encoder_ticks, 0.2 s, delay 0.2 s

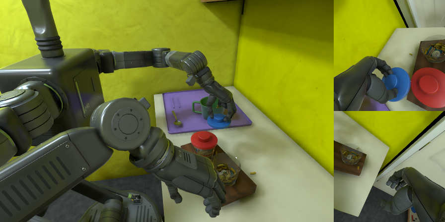R joints 96 89 -82 130 -107 71 -136, 393 -352 208, -1 0 -100, 100 0 -1, 40, tips 15 19 124, 21 75 125, 5 74 125, -12 74 122, -27 77 109. L joints 86 25 -80 95 58 -71 47, 544 12 159, -1 0 -100, -91 42 1, 35, tips 16 -21 124, 23 -71 125, 7 -71 125, -10 -42 58, -22 -41 52. Torso joints 273. Base. Camera 364 -582 541, -3 87 -50, 100 -1 -8
3143,3058,1120,3528,827,2859,500,40,15,19,124,21,75,125,5,74,125,-12,74,122,-27,77,109,3032,2333,1133,3128,2712,1240,2585,35,16,-21,124,23,-71,125,7,-71,125,-10,-42,58,-22,-41,52,273,0,0,2048

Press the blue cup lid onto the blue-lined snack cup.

3142,3057,1119,3528,826,2858,501,40,15,19,124,21,75,125,5,74,125,-12,74,122,-27,77,109,3040,2210,1123,3063,2721,1259,2553,21,16,-27,123,23,-69,124,6,-68,124,-11,-42,57,-21,-41,52,274,0,0,2048
